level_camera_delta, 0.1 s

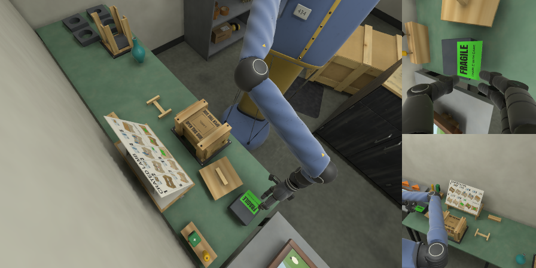R 373 936 76, -36 88 -32, 66 48 57, 41, tips 0 -33 177, 15 31 178, -15 31 178. Base. Camera 1059, 6 90 43, 100 -6 0

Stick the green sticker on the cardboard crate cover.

R502517501502498499501t500500500i500501500m500500500 B500500500
